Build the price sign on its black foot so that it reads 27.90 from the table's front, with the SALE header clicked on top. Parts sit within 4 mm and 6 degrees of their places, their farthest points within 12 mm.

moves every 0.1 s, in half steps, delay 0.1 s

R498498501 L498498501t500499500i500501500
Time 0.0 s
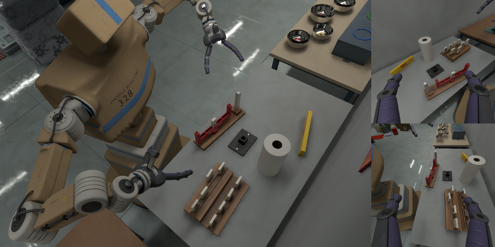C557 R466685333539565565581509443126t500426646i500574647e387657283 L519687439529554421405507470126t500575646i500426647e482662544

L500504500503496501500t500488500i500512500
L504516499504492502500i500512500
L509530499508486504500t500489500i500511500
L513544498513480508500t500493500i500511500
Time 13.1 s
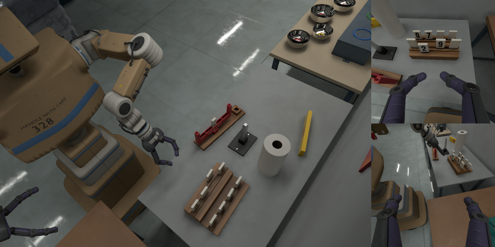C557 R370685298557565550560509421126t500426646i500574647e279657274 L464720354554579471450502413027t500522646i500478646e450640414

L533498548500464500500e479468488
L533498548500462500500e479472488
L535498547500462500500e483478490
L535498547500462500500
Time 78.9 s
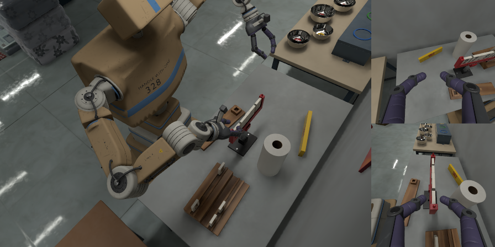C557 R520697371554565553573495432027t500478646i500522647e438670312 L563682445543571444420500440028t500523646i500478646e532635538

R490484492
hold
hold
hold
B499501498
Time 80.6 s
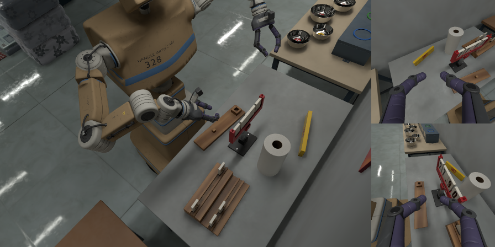C557 R502695388567565536551495414027t500478646i500522647e407668354 L566682448525571434407500464028t500523646i500478646e563635546

B470557434
B469559432
B470558433
B470559432
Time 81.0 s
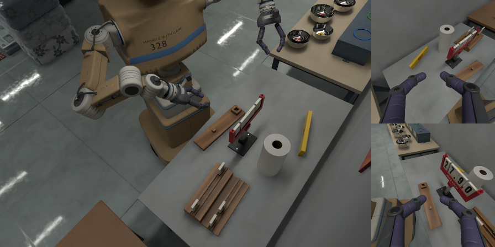C557 R494695403572565522533495406027t500478646i500522647e394668389 L569682449512571430401500483028t500523646i500478646e584634546

B471557435
B473552440
B473551441
B475546446
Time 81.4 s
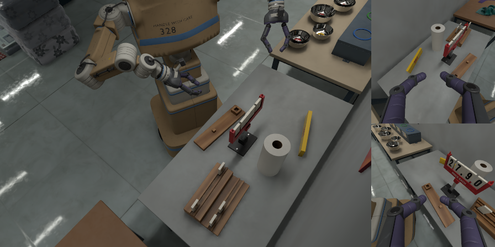C557 R490695419575566507514495401027t500478646i500522647e389668425 L572682450498571429400500503028t500523646i500478646e606634542

B477543450
B480538456
B482533462
B484528467
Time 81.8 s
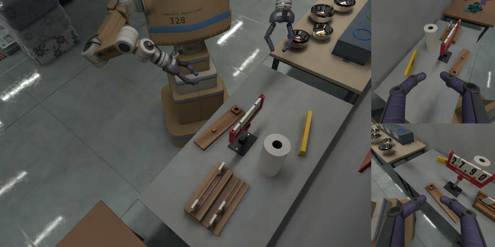C557 R488695432575566496499495400027t500478646i500522647e389668453 L574682450487571430402500518028t500523646i500478646e622634535

B488522474
B491516482
B494510489
hold
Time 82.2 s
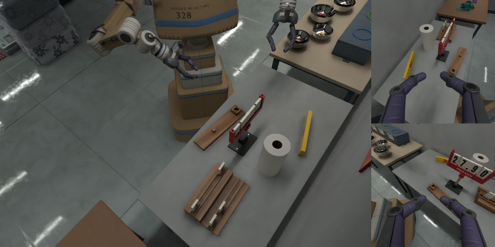C557 R488695439575566490491495401027t500478646i500522647e392668468 L575682450481571432403500526028t500523646i500478646e630634531

hold
hold
hold
hold
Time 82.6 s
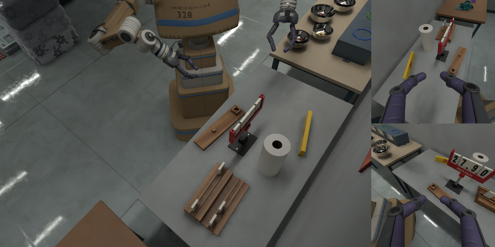C557 R488695440575565489490495401027t500478646i500522647e392668469 L575682450481571432404500527028t500523646i500478646e631634531

hold
hold
L500498500t500501500i500499500
L507510493t500503500i500497500
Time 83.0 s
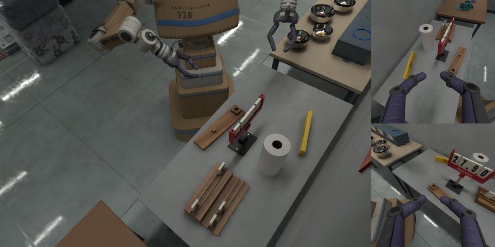C557 R488695440575566489490495401027t500478646i500522647e392668469 L576682450481571432404500527028t500523646i500478646e631635531

L518526480500502500500
L529544465500504500500
L539556454500504500500
L547566448500504500500
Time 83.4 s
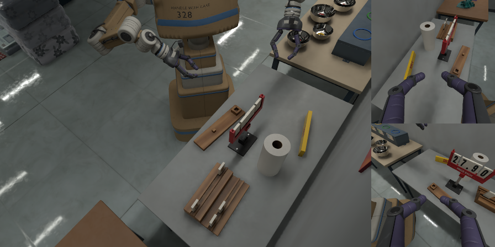C557 R488695440575566489490495401027t500478646i500522647e392668469 L580690444480571433404499529034t500525646i500475647e632639530

L548570447497504499500
L547570445497504499500
L547570445
L548572443499504498500e491510462
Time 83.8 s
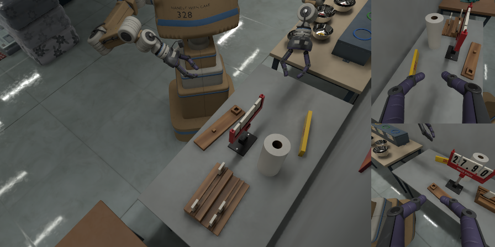C557 R488695440575566489490495401027t500478646i500522647e392668469 L591705432478571433405500531034t500526646i500475647e633646527

L546572444497504499500
L545570442497504499500
L545572442500504500500e476514437
L541572443498504501500e467516428
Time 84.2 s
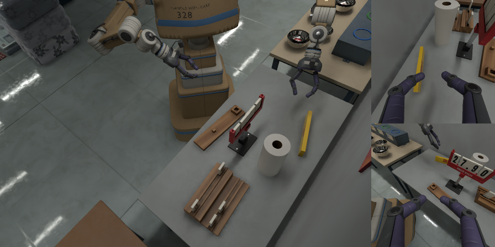C557 R488695440575566489490495401027t500478646i500522647e392668469 L601722419476571434406500534034t500526646i500475647e630650518

Re502498499 L538570442497504499500e462536427
L531568447499504498500
L526562453497504499500
L514546464497502499500
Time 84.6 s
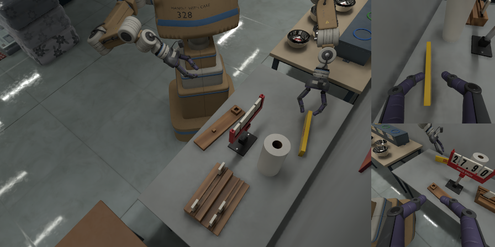C557 R488695440575566489490495401027t500478646i500522647e392668469 L609738407473571435407499537034t500526646i500475647e623656504

L503532476
L496514488
hold
hold
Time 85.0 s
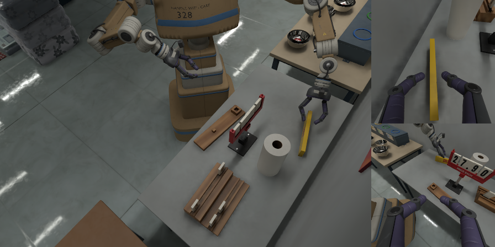C557 R488695440575566489490495401027t500478646i500522647e392668469 L611744402473571435408500538034t500526646i500475647e617665497

L498496501500502500500
hold
hold
hold
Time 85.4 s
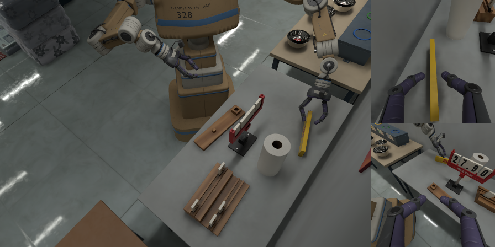C557 R488695440575566489490495401027t500478646i500522647e392668469 L610744402472571435408500539034t500526646i500475647e617665497

hold
L498494504
hold
L497494502
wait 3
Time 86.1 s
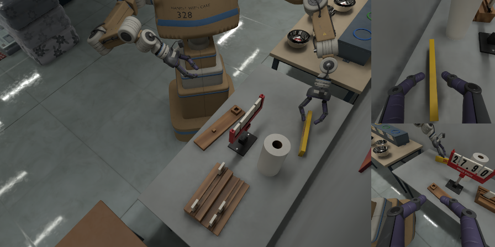C557 R488695440575566489490495401027t500478646i500522647e392668469 L610744402472571435408500539034t500526646i500475647e617665497

L495510493
L493522486499498498500
L490530482
L489530481t500495500i500505500
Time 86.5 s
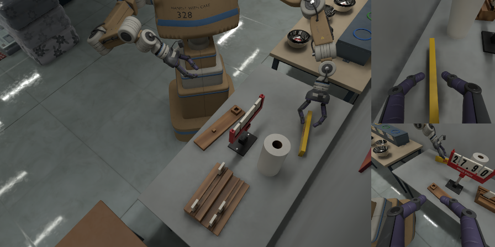C557 R488695440575566489490495401027t500478646i500522647e392668469 L609748400473571435408500538034t500526646i500475647e615667495

L490530482
L491524487t500495500i500505500
L492516488t500495500i500505500
L493510493t500495500i500505500
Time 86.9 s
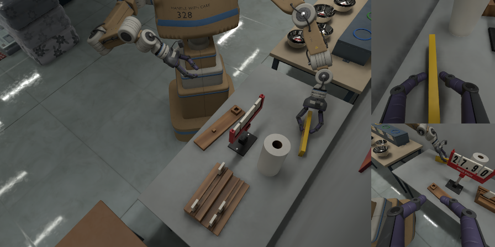C557 R488695440575566489490495401027t500478646i500522647e392668469 L608754395473571435408500538024t500520646i500480647e607676491

L494504499t500495500i500505500
Lt500495500i500505500
Lt500495500i500505500
Lt500494498i500509497
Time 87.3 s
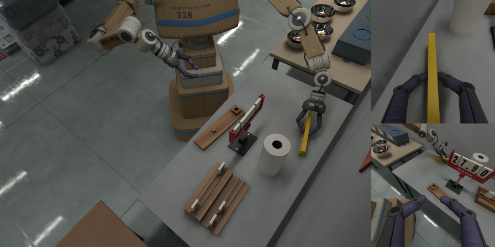C557 R488695440575566489490495401027t500478646i500522647e392668469 L607756394473571435408500538014t500515647i500484647e604680489

Lt500482491i500528486
Lt500471482i500542471
Lt500469480i500545467
Lt500468480i500546467
L497492507t500469481
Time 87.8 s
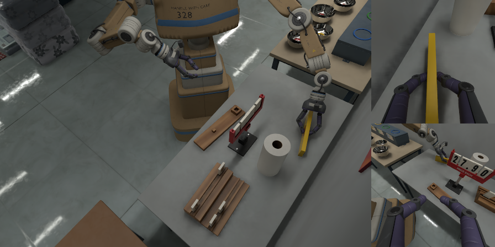C557 R488695440575566489490495401027t500478646i500522647e392668469 L607756394473571435408500538010t500512645i500486646e604680489

hold
hold
hold
L497478502
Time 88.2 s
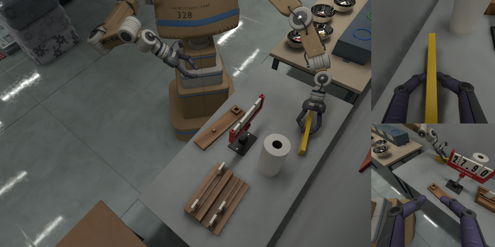C557 R488695440575566489490495401027t500478646i500522647e392668469 L608756395473571434407500538010t500512645i500485646e605679490

L495458503500502500500
L496434505500504500500
L493418505500506500500
L491404504499506498500
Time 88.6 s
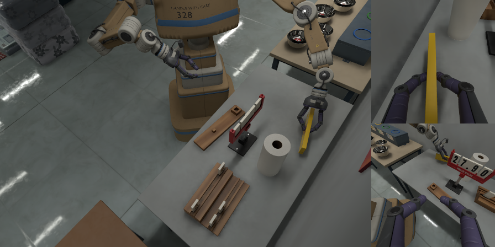C557 R488695440575566490490495401027t500478646i500522647e392668469 L607749395472571435408500539010t500512645i500485646e609672491

L483400504500506500500
L478396503500508500500
L472396502502508499500
L465398502502508499500
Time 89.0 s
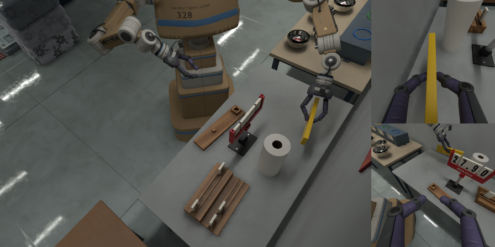C557 R488695440575566490490495401027t500478646i500522647e392668469 L604728395470570436410501543010t500512645i500485646e614656494

L458402502500508500500
L448404502500508500500
L441412502500506500500
L433418502500506500500
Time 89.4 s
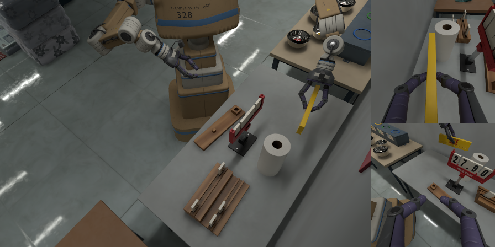C557 R488695440575566490490495401027t500478646i500522647e392668469 L596708395467571438413501548010t500512645i500485646e614642496

L427426504502508499500
L419434503502508499500
L412440503500508500500
L409450502500508500500
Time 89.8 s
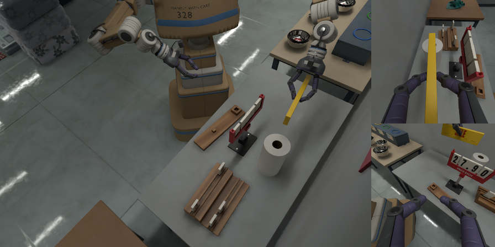C557 R488695440575566490490495401027t500478646i500522647e392668469 L580692395464571440415502553010t500512645i500485646e609632496

L405458503500508500500
L400468503500508500500
L400476503499508498500
L397486503499508498500
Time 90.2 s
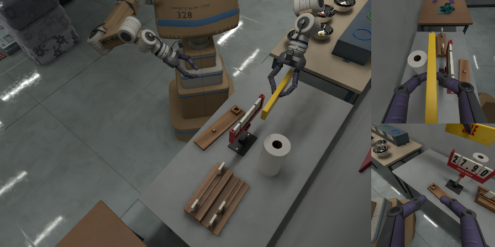C557 R488695440575566489490495401027t500478646i500522647e392668469 L560684396461571442418502557010t500512645i500485646e602627493

L397498503500506500500
L407510503498506501500
L420520504498506501500
L446524503500504500500t500470482i500546466
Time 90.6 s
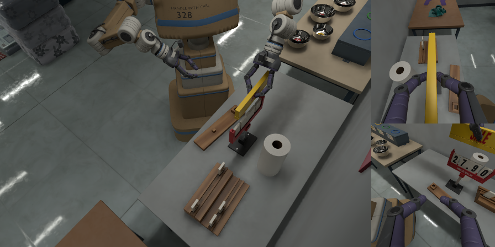C557 R488695440575565489490495401027t500478646i500522647e392668469 L539684396458571444421503561010t500512645i500485646e592625488

L471524503500504500500
L490514502
hold
hold
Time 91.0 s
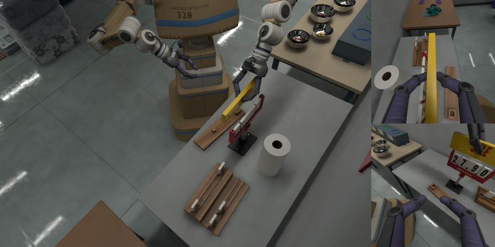C557 R488695440575565489490495401027t500478646i500522647e392668469 L530689396457572445423503564010t500512645i500486646e588628485

L501496504
hold
L503496501
L511500495
L520506486
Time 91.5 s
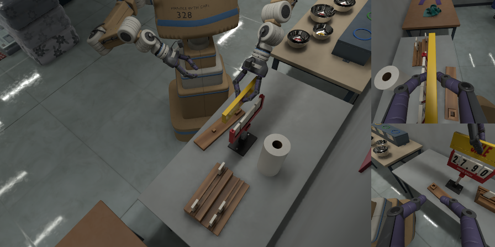C557 R488695440575565489490495401027t500478646i500522647e392668469 L531689396457571445423503564010t500512645i500486646e588628485

L525508483
L525508483
L520508486499498498500
L515510490
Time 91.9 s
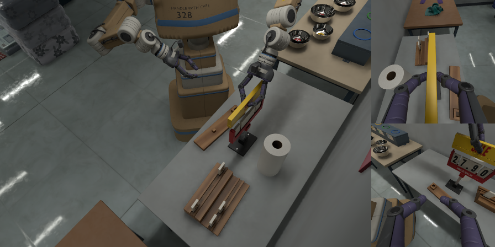C557 R488695440575565489490495401027t500478646i500522647e392668469 L536691391457571445423503564010t500512645i500486646e588630483

L509510496
L504512499
L502516503
L501516504
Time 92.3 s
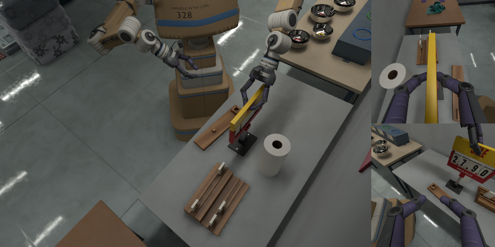C557 R488695440575565489490495401027t500478646i500522647e392668469 L537694390458572444423503563010t500512645i500486646e588632482

L501508504
L499500503
hold
hold
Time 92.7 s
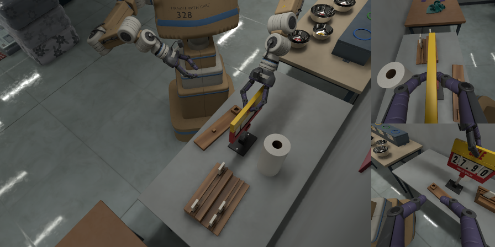C557 R488695440575565489490495401027t500478646i500522647e392668469 L537696390458571444422503563010t500512645i500486646e588634482

L501508504
L499518506
L500526507501500502500
L502534506501500502500
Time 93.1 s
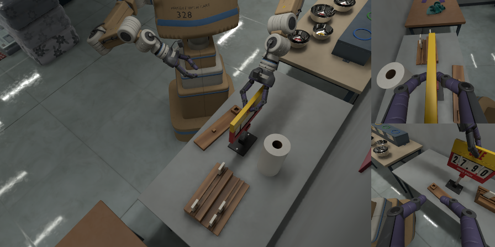C557 R488695440575565489490495401027t500478646i500522647e392668469 L537696390457570443422504563010t500512645i500485646e588634482

L502534506t500470481i500546468
hold
hold
L502516503
L502504503t500477487i500537478
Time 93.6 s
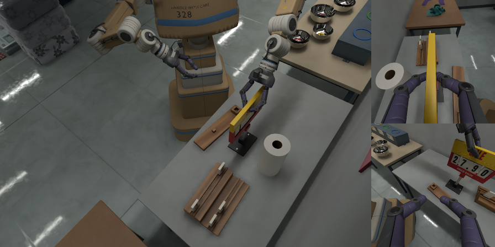C557 R488695440575565489490495401027t500478646i500522647e392668469 L537697390456569442422503563009t500511644i500485646e590635482

L502502503t500491497i500514495
L501502504t500501500i500499500
L501500504t500502500i500497500
Lt500504500i500496500
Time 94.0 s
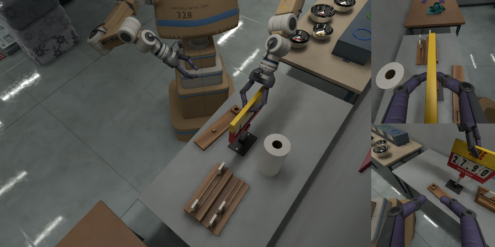C557 R488695440575565490490495401027t500478646i500522647e392668469 L537697390457570444422503563012t500513645i500484646e589634482

L499498503t500511500i500491500
L501492504t500513501i500491500
L502478506t500508501i500494500
L505466511i500498500
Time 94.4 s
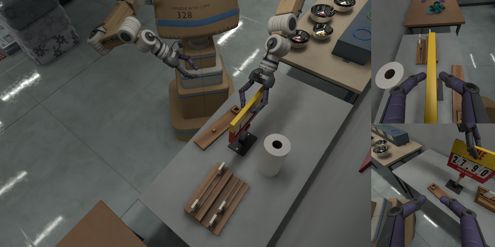C557 R488695440575565489490495401027t500478646i500522647e392668469 L537697390457571444422503563030t500523645i500477646e589634482

L511454516
L514448524t500506500i500494500
L510448539t500518500i500483500
L502452555
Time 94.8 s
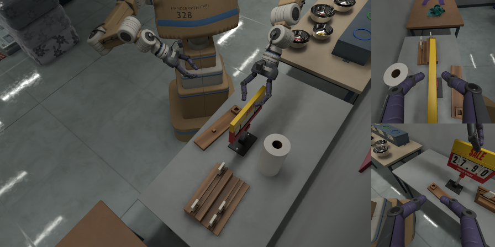C557 R488695440575565489490495401027t500478646i500522647e392668469 L539688393457571444422503563036t500527646i500474646e591629485

L478470574i500488500
L457488586e513468530
L447496588e504470524
L450498579e500480514
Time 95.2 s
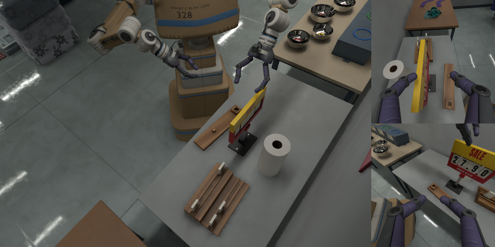C557 R488695440575565490490495401027t500478646i500522647e392668469 L535682407457570443422503563068t500543646i500458647e597621493

L462498561
L475498541
L487498524
hold
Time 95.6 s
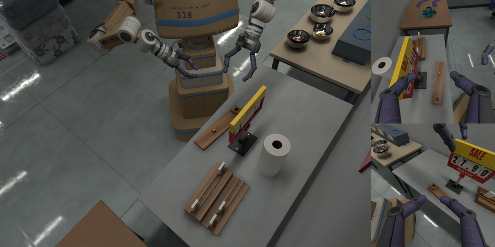C557 R488695440575565490490495401027t500478646i500522647e392668469 L527682421457570443422503563069t500544646i500458647e598618496

hold
hold
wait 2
L502500499
hold
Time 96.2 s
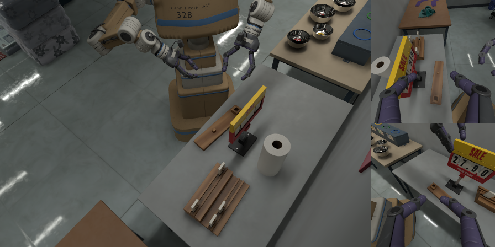C557 R488695440575565489490495401027t500478646i500522647e392668469 L527682421457571444422503563069t500544646i500458647e598617496

L501498502
hold
hold
hold
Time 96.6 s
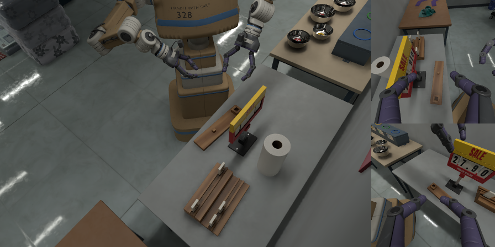C557 R488695440575565489490495401027t500478646i500522647e392668469 L527682421457571444422503563069t500544646i500458647e598618496

hold
hold
hold
hold
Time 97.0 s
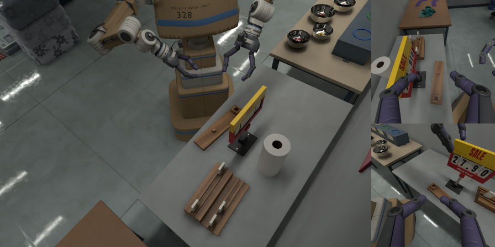C557 R488695440575565489490495401027t500478646i500522647e392668469 L527682421457571444422503563069t500544646i500458647e598618496

hold
hold
hold
hold
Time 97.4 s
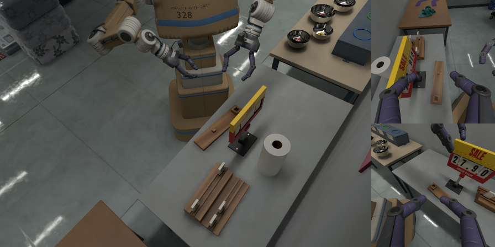C557 R488695440575565489490495401027t500478646i500522647e392668469 L527682421457571444422503563069t500544646i500458647e598618496

done
